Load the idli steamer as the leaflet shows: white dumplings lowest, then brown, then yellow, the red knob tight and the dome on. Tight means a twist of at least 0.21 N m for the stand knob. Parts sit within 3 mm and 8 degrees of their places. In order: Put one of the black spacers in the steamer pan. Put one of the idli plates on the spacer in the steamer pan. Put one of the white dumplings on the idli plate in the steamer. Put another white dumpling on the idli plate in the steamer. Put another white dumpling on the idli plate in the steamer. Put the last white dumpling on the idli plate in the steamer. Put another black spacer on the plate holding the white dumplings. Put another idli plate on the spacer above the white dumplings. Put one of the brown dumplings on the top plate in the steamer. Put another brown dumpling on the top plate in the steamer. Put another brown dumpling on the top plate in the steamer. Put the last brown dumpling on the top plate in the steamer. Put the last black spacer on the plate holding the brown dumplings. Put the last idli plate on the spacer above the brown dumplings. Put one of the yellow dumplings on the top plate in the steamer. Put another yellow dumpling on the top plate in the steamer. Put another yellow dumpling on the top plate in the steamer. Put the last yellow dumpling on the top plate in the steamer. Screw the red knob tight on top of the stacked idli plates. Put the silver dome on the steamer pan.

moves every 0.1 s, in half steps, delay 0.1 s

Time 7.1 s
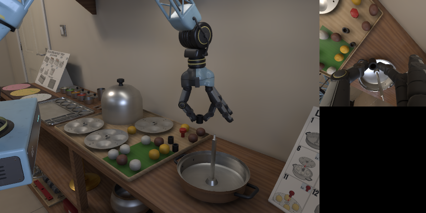C520 R532582461509600498597491479020t500477676i530607671m500521678r470602674e456431422

R543458430500538500500
R536464428498538500500
R527470422498538500500
R511482417500538500500
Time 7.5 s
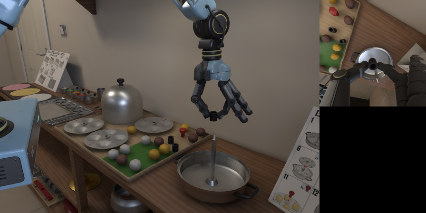C520 R541573445507600496587492451020t500477676i530608670m500521678r470601674e455428415

R497490417500538498500
R485502419500534498500
R480508433498526500500
R482508451498518500500
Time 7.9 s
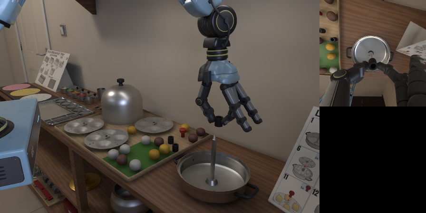C520 R540572431507600495574491433020t500477676i530608670m500521678r470601674e453425412

R487506470498510500500
hold
hold
R500500500500500500500
